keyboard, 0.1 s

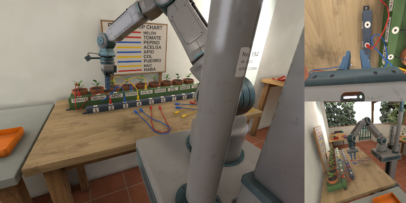R -234 211 749, -6 100 -2, -41 -1 91, 25. Base. Camera 367, 0 36 93, 100 -1 0

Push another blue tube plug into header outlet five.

> d11 s2 i1 q7 l2
